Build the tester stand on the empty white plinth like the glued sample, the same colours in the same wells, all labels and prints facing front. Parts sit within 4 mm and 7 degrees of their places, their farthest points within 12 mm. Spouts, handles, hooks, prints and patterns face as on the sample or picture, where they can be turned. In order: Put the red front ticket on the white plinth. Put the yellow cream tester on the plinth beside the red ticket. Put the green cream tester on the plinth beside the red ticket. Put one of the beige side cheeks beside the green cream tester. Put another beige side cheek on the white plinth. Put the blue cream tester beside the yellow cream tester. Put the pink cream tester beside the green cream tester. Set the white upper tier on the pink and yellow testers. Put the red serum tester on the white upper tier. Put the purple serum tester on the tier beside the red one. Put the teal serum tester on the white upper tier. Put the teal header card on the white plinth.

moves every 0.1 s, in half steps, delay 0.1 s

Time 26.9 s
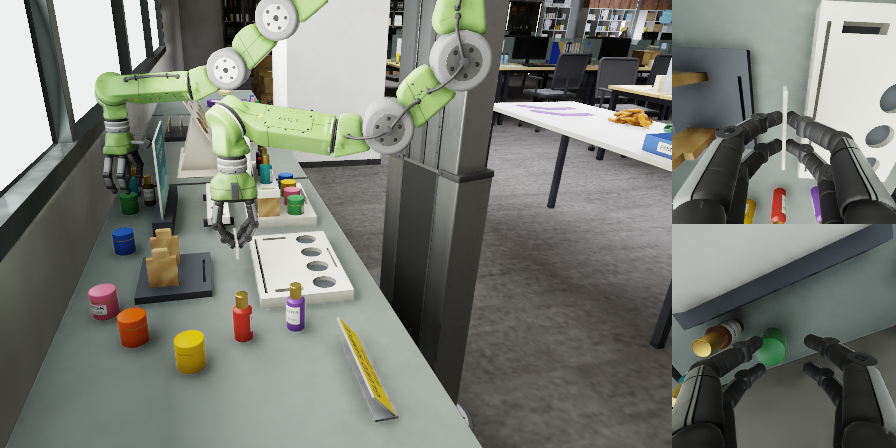C523 R358613569500600500489500401045t518469647i518530647m482530647r482470647e434534568 L450613489499600497597502525000t518508646i518492646m482492646r482508647e528550483

L609502522
L609508522497500498500
L610512523497500498500
L608514523496500499500
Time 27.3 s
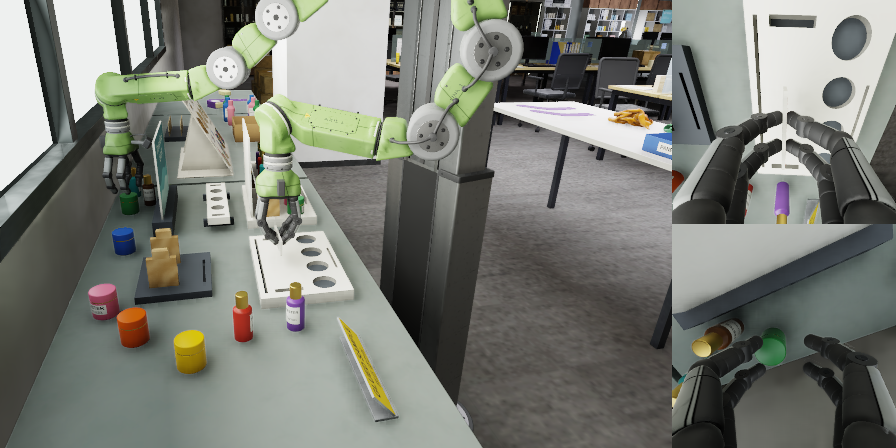C523 R358613569500600500489500401045t518469647i518530647m482530647r482470647e434533568 L475614494499600493597503524000t518508646i518492646m482492646r482508647e554551480

L599514522
L587514518498500499500
L565512514498500499500
L543510510496500499500
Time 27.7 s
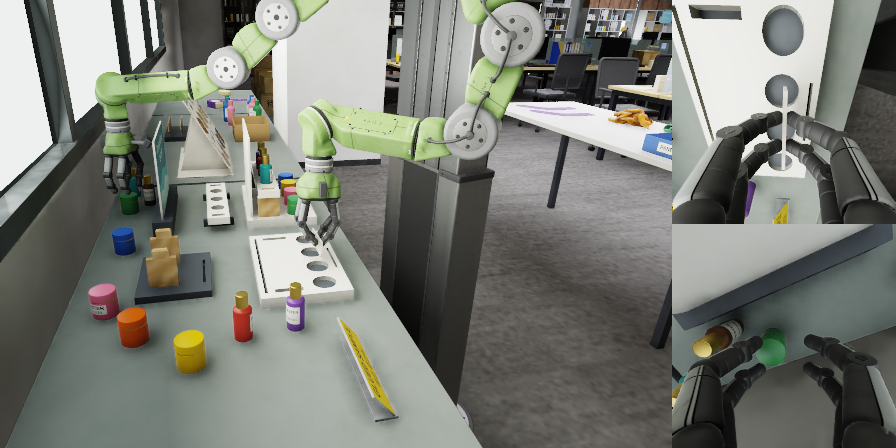C523 R358613569500600500489500401045t518469647i518530647m482530647r482470647e433533568 L494616498499600491597503523000t518508646i518492646m482492646r482508647e566548472

L525506506
L515506504
L507504500
L504504501
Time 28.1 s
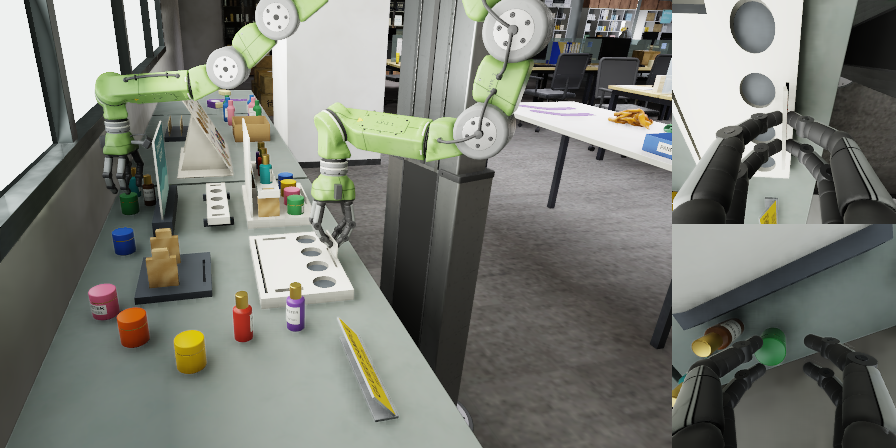C523 R358613569500600500489500401045t518469647i518530647m482530647r482470647e434533568 L499618500499599489597503524000t518508646i518492646m482492646r482508647e567547470

L503502500
hold
hold
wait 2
L502500501
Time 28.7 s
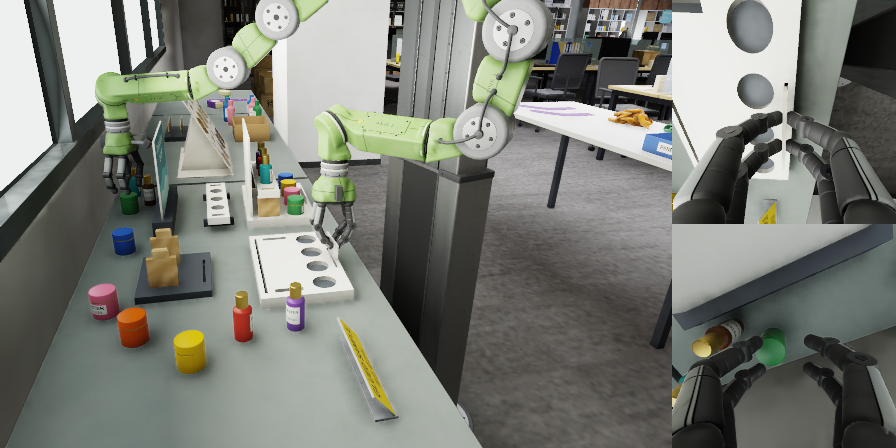C523 R358613569500600500489500401045t518469647i518530647m482530647r482470647e434533568 L499618500499599489597503524000t518508646i518492646m482492646r482508647e567548470

hold
hold
L501500498
hold
Lt500496499i500505499r500493497
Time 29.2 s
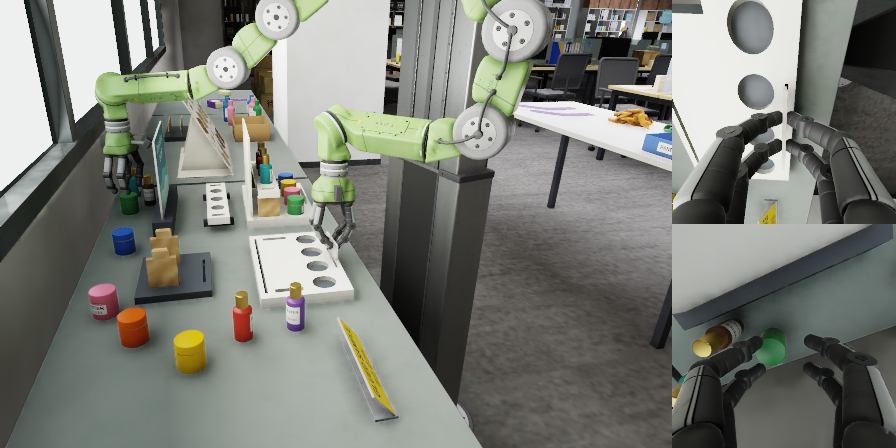C523 R358613569500600500489500401045t518469647i518530647m482530647r482470647e434533568 L499619500499599489597503524000t518508646i518492646m482492646r482508647e567548471

L503504500
L503508500502502501500
L503508500
L502506497i500506497
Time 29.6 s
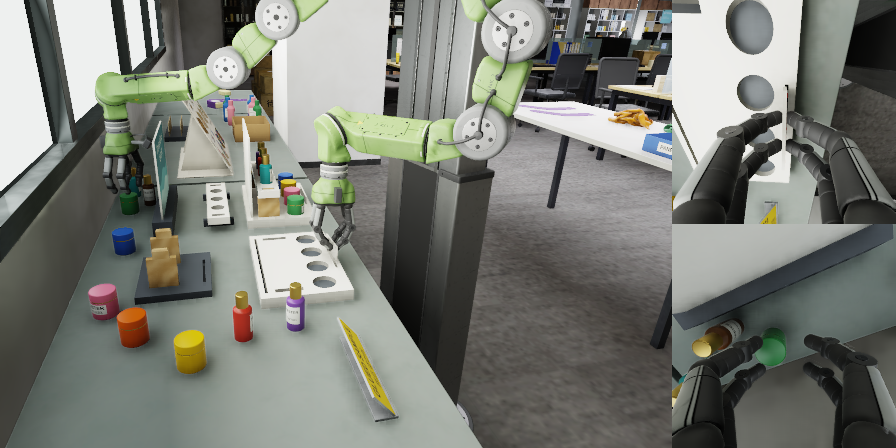C523 R358613569500600500489500401045t518469647i518530647m482530647r482470647e434533568 L499620500499599490597503523000t518508647i518492647m482492646r482508646e567548471

L501506498
L503506500
L503506502504500501500
L502508504509500502500
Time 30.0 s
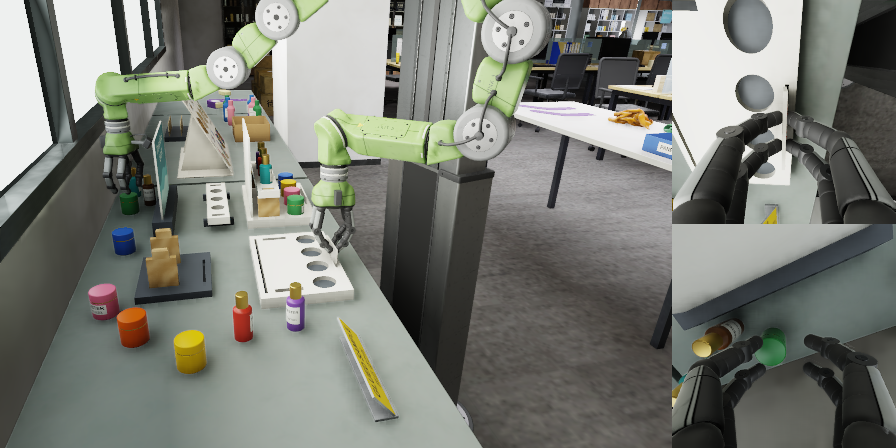C523 R358613569500600500489500401045t518469647i518530647m482530647r482470647e434533568 L499621500499600491597503523000t518508647i518492646m482492646r482508646e568548471

L502506501509500502500
L502506497508500503500
L502506497508500503500
L505506496509500502500
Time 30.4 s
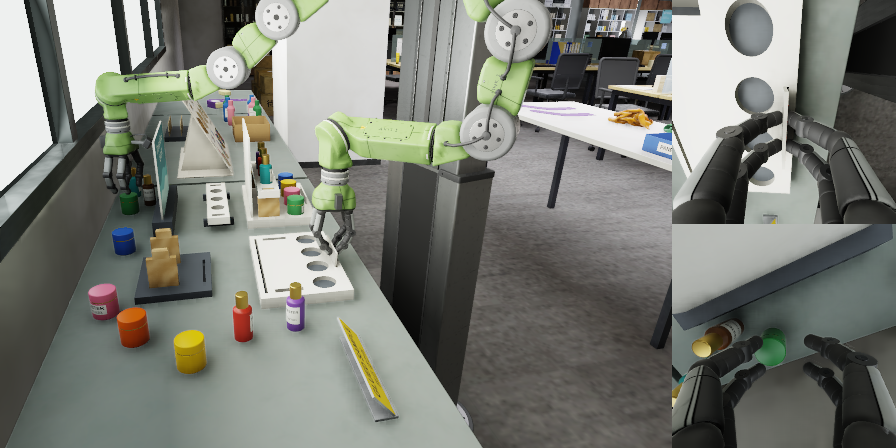C523 R358613568500600500489500401045t518469647i518530647m482530647r482470647e434533568 L498622500497600497597504523000t518508646i518492646m482492646r482508646e570548471

hold
hold
hold
L501500498
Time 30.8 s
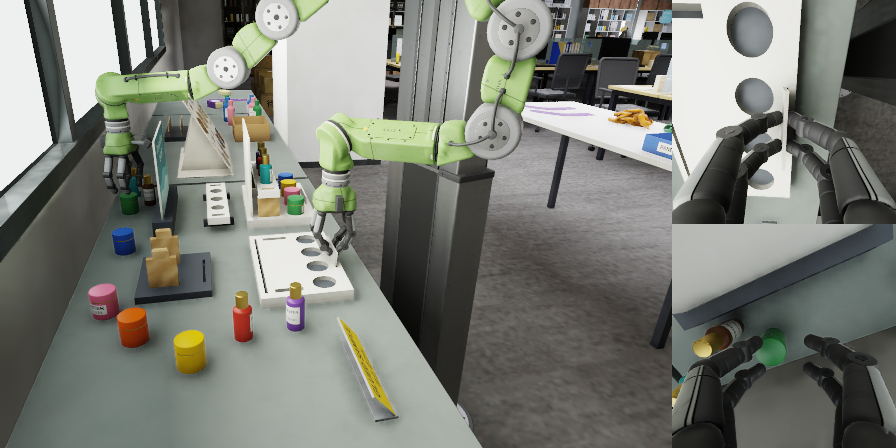C523 R358613569500600500489500401045t518469647i518530647m482530647r482470647e433533568 L499622500497600500597503523000t518508647i518492646m482492646r482508646e572548472

L503494500500500500500
L503488500
L503484500
hold
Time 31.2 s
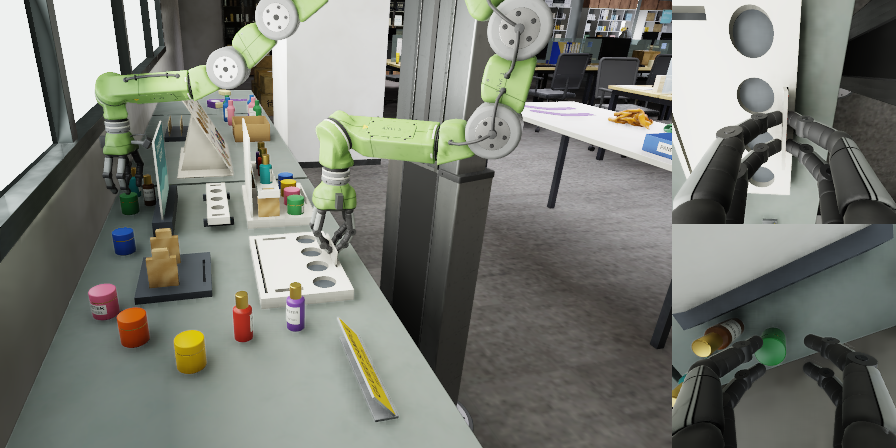C523 R358613569500600500489500401045t518469647i518530647m482530647r482470647e433533568 L499620499497600500597503523000t518508647i518492646m482492646r482508646e572547471

hold
hold
L500492500
L501486498498500499500
L503490500490498493500
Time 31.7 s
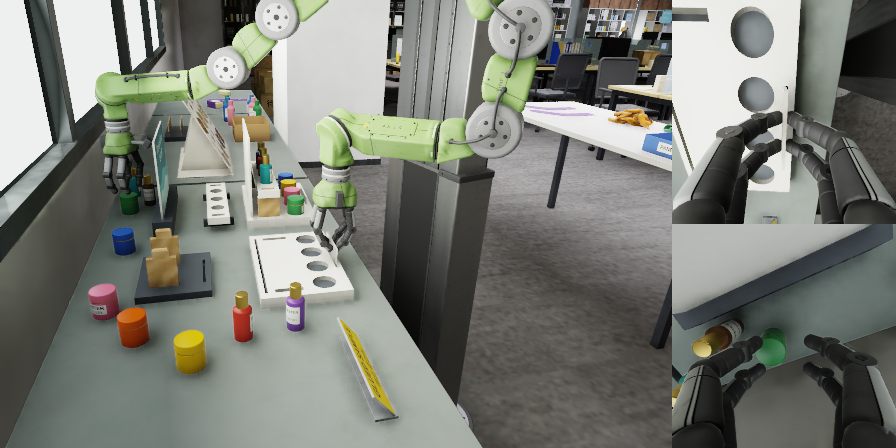C523 R358613569500600500489500401045t518469647i518530647m482530647r482470647e434533568 L499619499497600500597503523000t518508647i518492646m482492646r482508646e572547471

L503496502483498490500
L500498503486498492500
hold
hold
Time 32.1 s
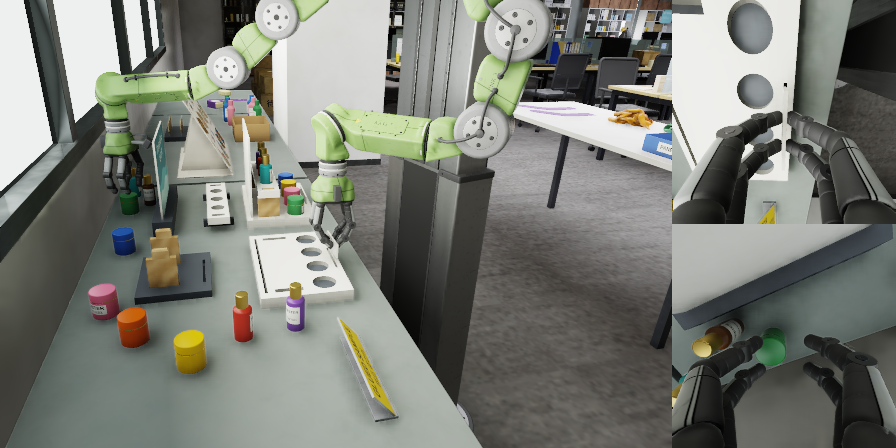C523 R358613569500600500489500401045t518469647i518530647m482530647r482470647e434533568 L499618499502600491597500524000t518508647i518492646m482492646r482508646e567547472

hold
hold
hold
L503508500t500495497i500505498m500506498
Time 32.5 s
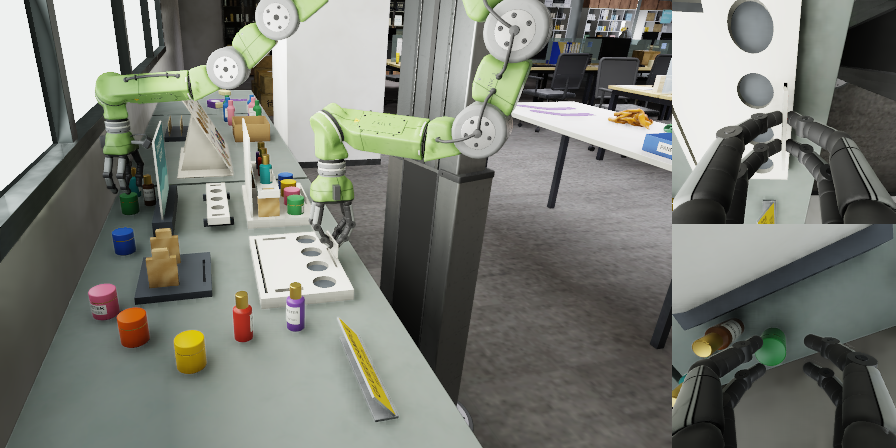C523 R358613569500600500489500401045t518469647i518530647m482530647r482470647e434533568 L499618499502600491597500524000t518508647i518492646m482492646r482508646e567547472

L502514501501500498500
L502514501
L503508500
L503506500
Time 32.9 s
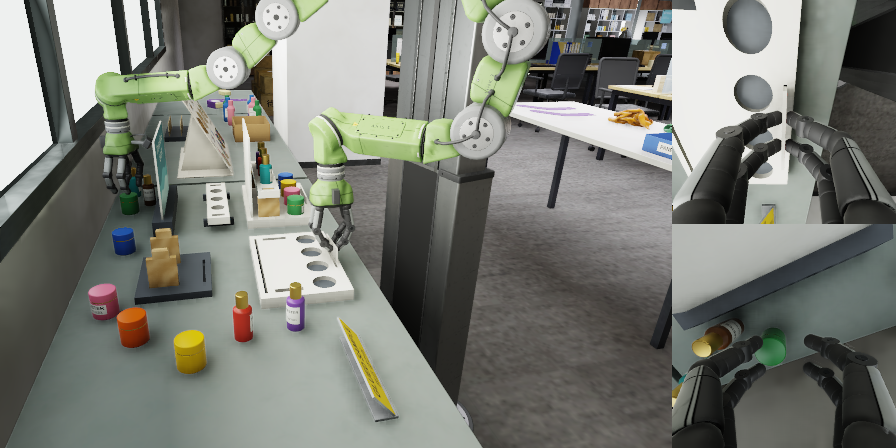C523 R358613569500600500489500401045t518469647i518530647m482530647r482470647e434533568 L499620500503600492597499524000t518508646i518492646m482492646r482508646e566548472

L503506500
L502506501503500502500
L502506501508500503500
L501506498510500503500
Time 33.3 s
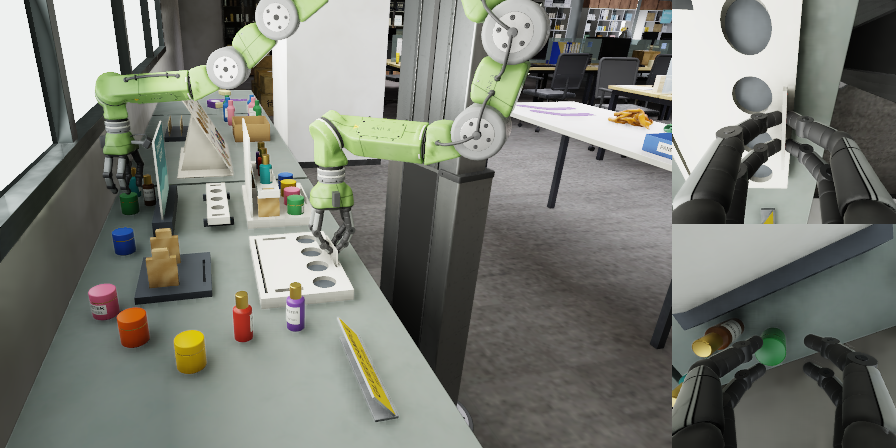C523 R358613569500600500489500401045t518469647i518530647m482530647r482470647e434533568 L499622500503600493597499524000t518508646i518492646m482492646r482508646e566548472

L502504497510500503500
L502504497509500502500
L504504498509500502500
hold
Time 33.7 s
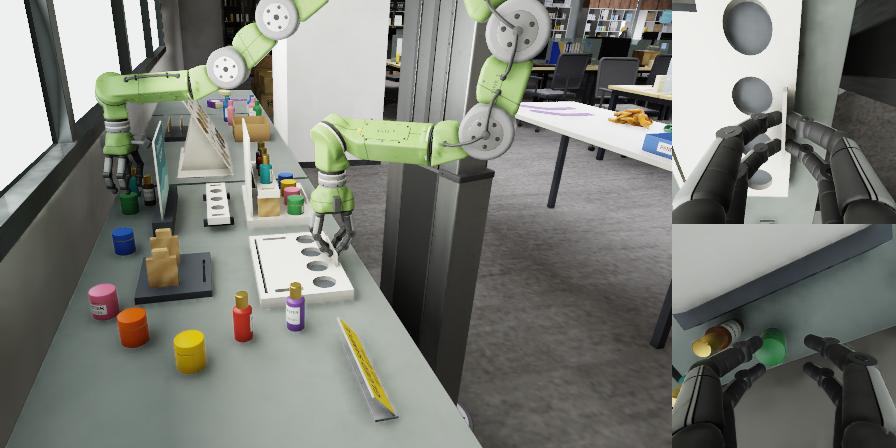C523 R358613568500600500489500401045t518469647i518530647m482530647r482470647e434533568 L499623499501600501597499524000t518508646i518492646m482492646r482508646e570548473

hold
hold
L501506498
L501512498
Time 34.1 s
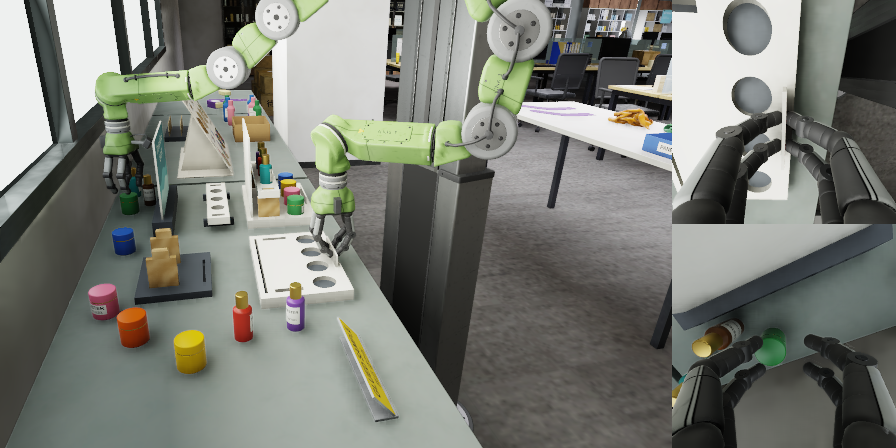C523 R358613568500600500489500401045t518469647i518530647m482530647r482470647e434533568 L499623499501600502597499524000t518507646i518492646m482492647r482508646e571548473

L503510500
Lt500497499m500507497
hold
hold
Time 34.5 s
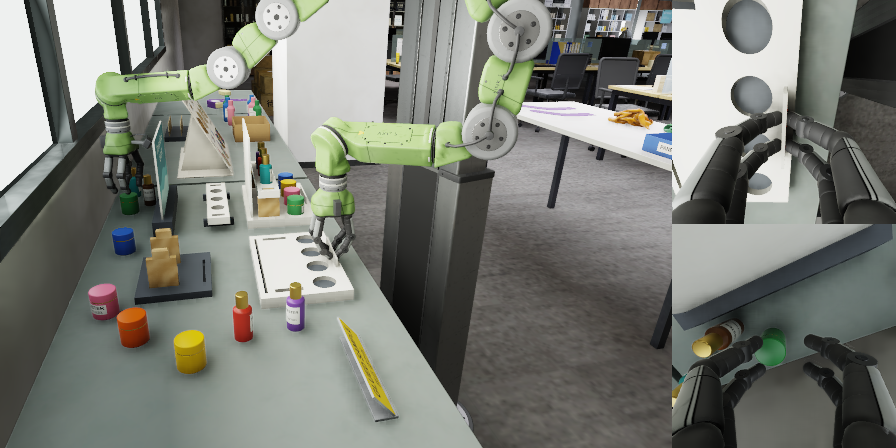C523 R358613568500600500489500401045t518469647i518530647m482530647r482470647e434533568 L499624499501600502597499524000t518507645i518492646m482492647r482508646e571548473

Lt500498500i500503500m500504499r500497499
Lt500499500i500500501m500500501r500499500
Lt500501500i500499500m500499500r500501500
Lt500502500i500498500m500498500r500502500
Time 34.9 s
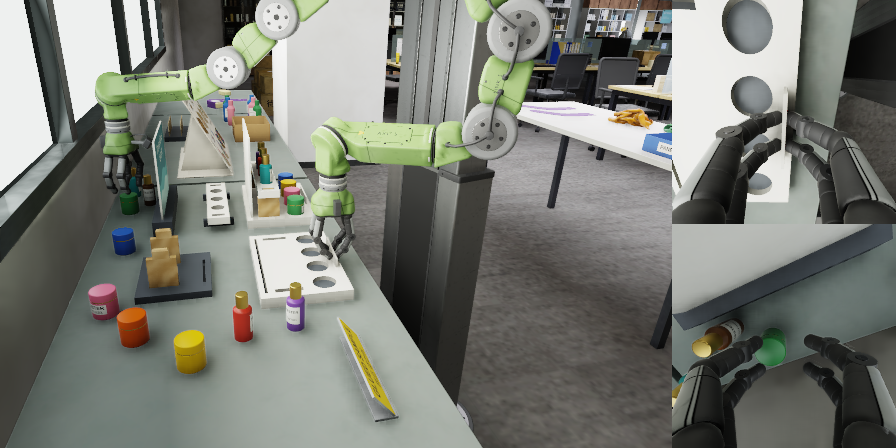C523 R358613568500600500489500401045t518469647i518530647m482530647r482470647e433533568 L499624499501600502597499524001t518508646i518491647m482491647r482508647e571548473

Lt500503499i500498499m500498499r500503499
Lt500503500i500497500m500497500r500503500
Li500497500m500496500r500504500
Lt500502501
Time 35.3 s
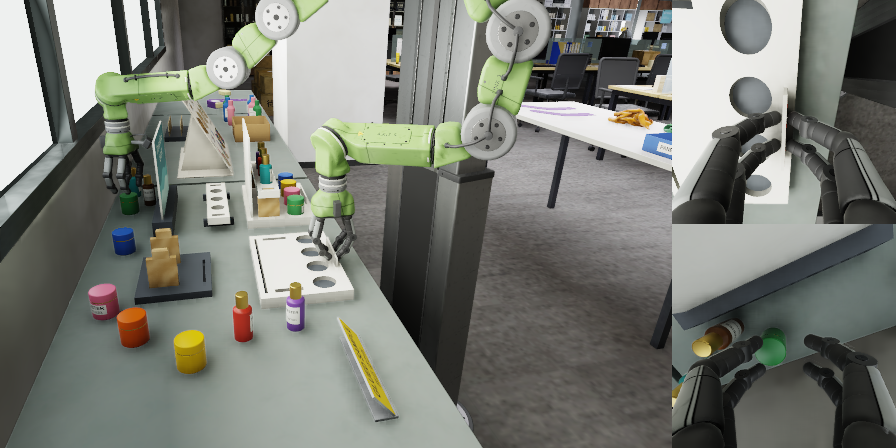C523 R358613569500600500489500401045t518469647i518530647m482530647r482470647e434533568 L499625499501600502597499524007t518511645i518489646m482488647r482511646e570548473

Lt500502501i500498500
hold
Lt500502500r500501500
Lt500501500
hold
L503490500t500502500i500498500m500498500r500502500
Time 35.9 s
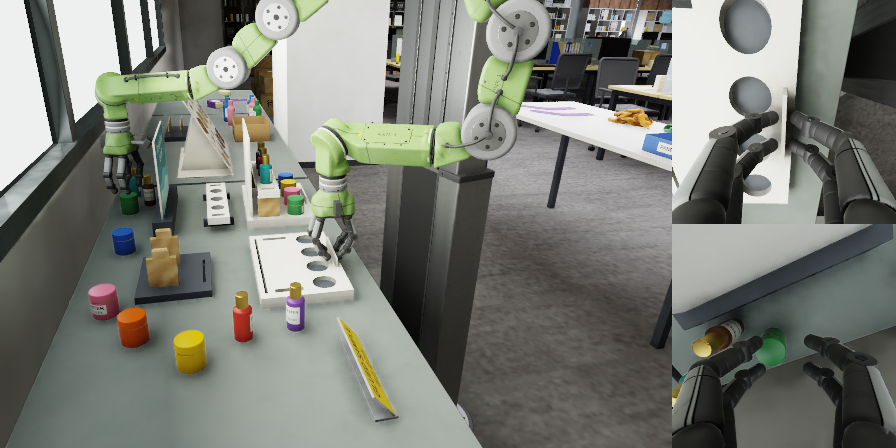C523 R358613569500600500489500401045t518469647i518530647m482530647r482470647e434533568 L499624499501600502597499524012t518514646i518486646m482486647r482514646e570548473

L503470500
L494452488t500506500i500494500m500494500r500506500e504496505
L481442468t500510500i500489500m500490500r500511500e500498520
L466444442t500514500i500485500m500486500r500515500e489500534
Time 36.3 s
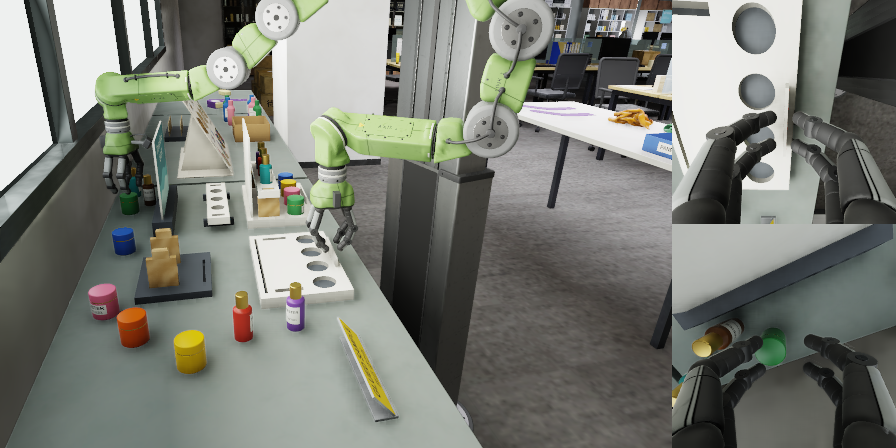C523 R358613569500600500489500401045t518469647i518530647m482530647r482470647e434534568 L497616496501600502597499524024t518520646i518481646m482480647r482520646e571547475

L452456421e472504544
L444472408e452512541
L442480404497502500500
L441482403497508500500
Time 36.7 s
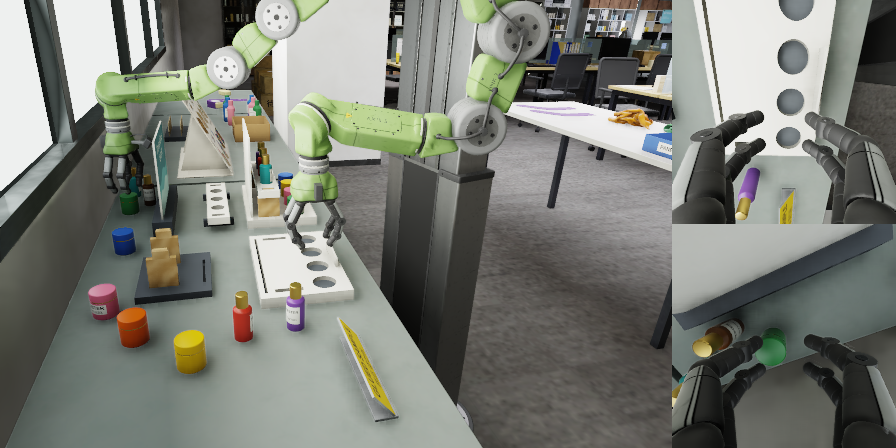C523 R358613569500600500489500401045t518469647i518530647m482530647r482470647e434533568 L488609481501600502597499524045t518531646i518469646m482470647r482531646e566548482

L439484401497514500500
L439484401497518500500
L439486401497522500500
L438488403499524502500
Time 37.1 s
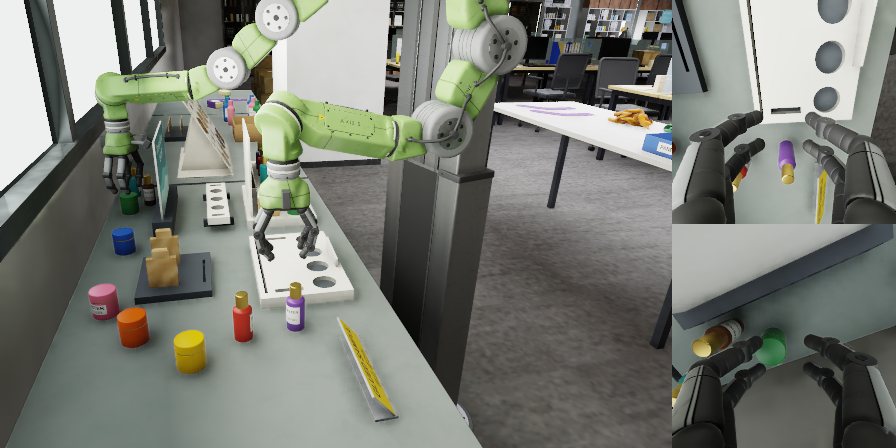C523 R358613569500600500489500401045t518469647i518530647m482530647r482470647e434534568 L475606461501600502599499514046t518531646i518469646m482470647r482531646e550550483

L437490405499524502500
L437490405496524502500
L435490403496522502500
L435494403499520502500
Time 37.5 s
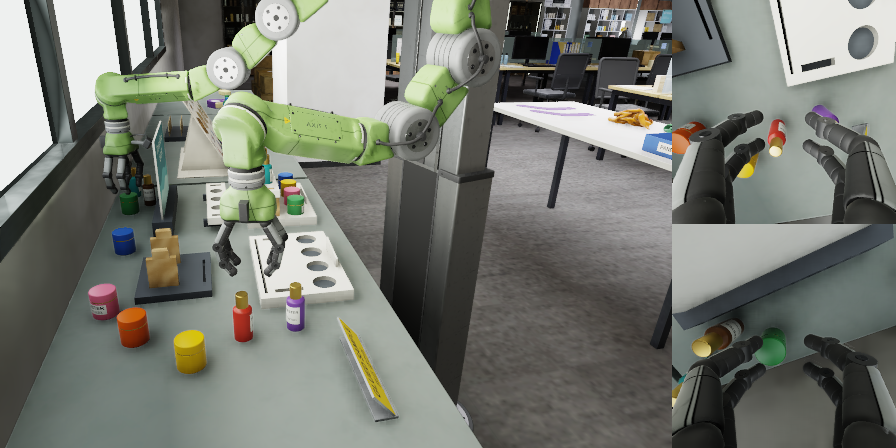C523 R358613569500600500489500401045t518469647i518530647m482530647r482470647e434534568 L461604440501600501600499497046t518531646i518469646m482470647r482531646e532550475

L438498403499518502500
L440508407499512502500
L443520412
L453526429
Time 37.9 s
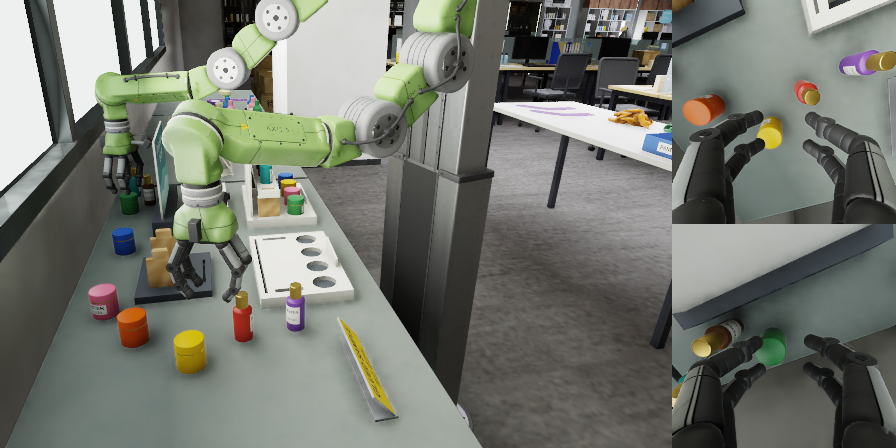C523 R358613569500600500489500401045t518469647i518530647m482530647r482470647e434534568 L448605421501600502599499486046t518531646i518469646m482470647r482531646e515546463

L471528453
L484526475
L493520490498500503500
L498512496
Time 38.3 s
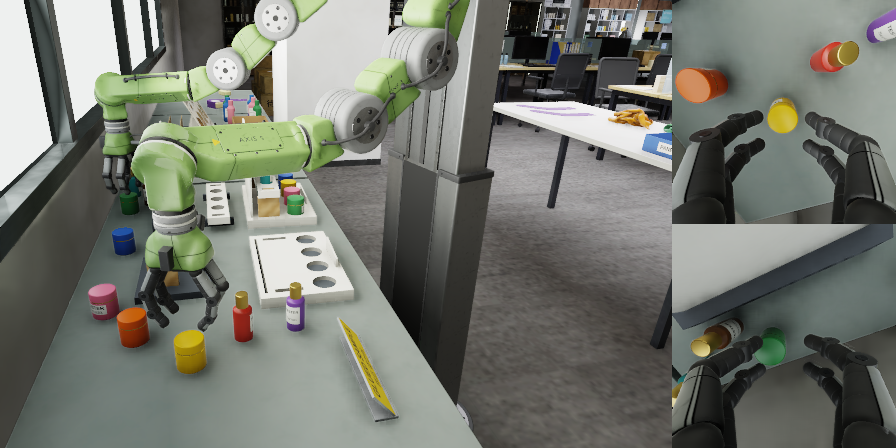C523 R358613568500600500489500401045t518469647i518530647m482530647r482470647e434534568 L442611411501600501599500486046t518531646i518469646m482469647r482531646e506542454

L502508501
hold
hold
hold
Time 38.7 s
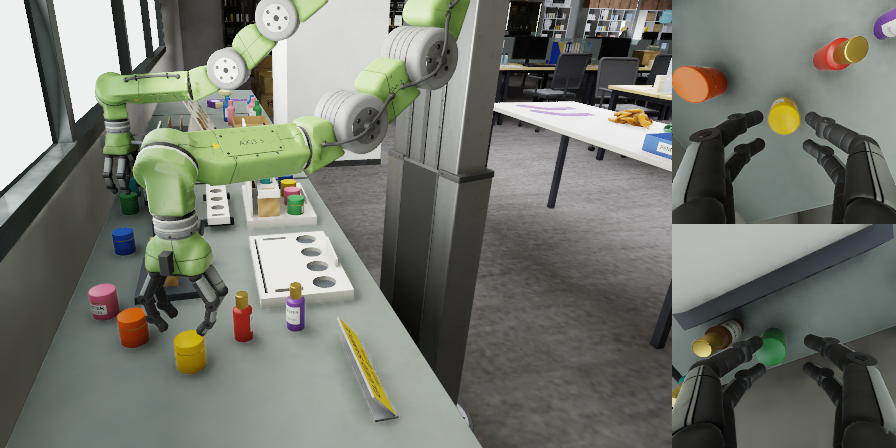C523 R358613569500600500489500401045t518469647i518530647m482530647r482470647e434534568 L442612411500600501599500486046t518531646i518469646m482469647r482531646e506542454

L503516500500496500500
L503532500500492500500
L504542501
L503540500499496502500t500498500i500502500m500503500r500498500
